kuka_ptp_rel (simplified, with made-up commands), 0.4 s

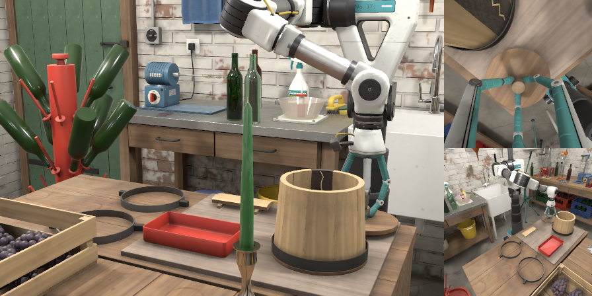R joints 89 11 -117 106 80 -64 -97, 462 82 843, 0 0 -100, -96 -26 0, 20, tips 0 -16 198, 14 8 199, -15 9 199. Torso joints 427. Base. Camera 1633 306 1270, -87 -44 -23, -45 89 0

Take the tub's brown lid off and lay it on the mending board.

PTP_REL {A1 0.17, A2 0.15, A3 0.13, A4 0.18, A5 0.15, A6 -0.12, A7 -0.06}
GRIP(30.7)
SET_thumb({thumb_x 0.0, thumb_y -12.3, thumb_z 1.6})
SET_index({index_x 13.6, index_y 7.9, index_z 1.8})
SET_middle({middle_x -13.0, middle_y 7.6, middle_z 1.8})
